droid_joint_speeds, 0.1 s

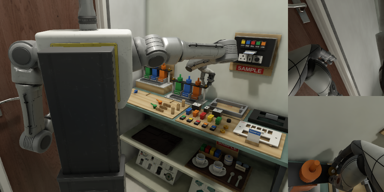R joints 39 83 -61 92 47 -72 106, 587 -678 142, 0 0 -100, 29 -96 0, 15, tips 16 34 133, 24 69 135, 6 61 132, -11 44 64. L joints -6 8 -18 136 -129 -96 -123, 203 317 442, -28 33 90, 0 -94 35, 104, tips 9 10 133, 25 -112 135, 6 -113 135, -11 -113 131. Torso joints 800. Base. Camera -701 -161 612, 92 -5 -39, -6 -100 0

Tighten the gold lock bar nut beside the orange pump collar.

[0.11, -0.01, -0.14, -0.04, 0.06, -0.05, 0.15, 0.97, -0.005, -0.130, 0.045, -0.012, 0.089, 0.027, 0.007, 0.048, 0.020, 0.000, -0.003, 0.017, -0.01, 0.00, -0.01, -0.01, -0.01, -0.01, 0.01, 0.00, 0.000, 0.000, 0.000, 0.000, 0.000, 0.000, 0.000, 0.000, 0.000, 0.000, 0.000, 0.000, 0.005, 0.000, 0.000, 0.00]
